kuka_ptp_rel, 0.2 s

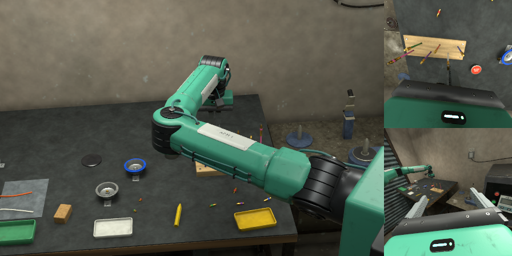R joints 29 22 -1 134 -92 73 -16, 467 -105 393, 29 96 -7, 96 -28 4, 110. L joints 38 90 -42 77 -89 85 -161, 450 752 150, 1 0 -100, -52 85 -1, 6. Torso joints 653. Camera -932 -113 1280, 68 47 -57, 54 -84 -4

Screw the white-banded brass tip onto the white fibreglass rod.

L: PTP_REL {A1 -0.03, A2 0.00, A3 -0.04, A4 0.17, A5 -0.16, A6 -0.01, A7 0.20}
L: GRIP(0.5)
